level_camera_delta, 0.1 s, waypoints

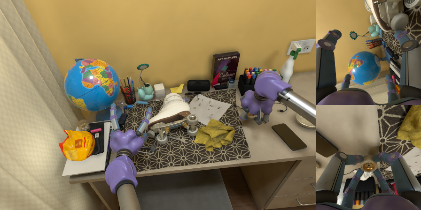R 406 701 679, 10 94 33, -48 -25 84, 49, tips 0 -32 178, 34 1 178, 0 36 178, -35 0 178. L -187 601 582, -1 11 99, 51 86 -8, 195, tips 0 108 180, 110 0 179, 0 -110 179, -110 0 179. Camera 759, -7 66 75, 99 10 0

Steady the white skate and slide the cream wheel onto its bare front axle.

R500498500499500501486t500521489i476501489m500471485r525501488 L500502500500500498500t500505498i500500500r500500500
